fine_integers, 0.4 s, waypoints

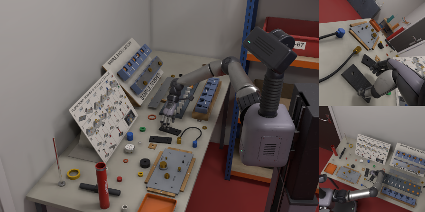R 404 -406 45, 0 0 -100, 43 90 0, 56, tips 13 6 105, 18 74 106, 3 74 105, -10 74 102. Base. Camera 400 1149 1126, 3 -85 -53, -100 -4 0
40378,-40623,4458,6861,30653,25,5558,1264,559,10483,1766,7378,10567,340,7376,10537,-1046,7417,10223,0,0,0

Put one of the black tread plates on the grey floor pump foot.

40497,-40934,939,6818,30666,19,5601,1248,530,10494,1763,7396,10566,340,7417,10539,-1048,7398,10223,10,6,1
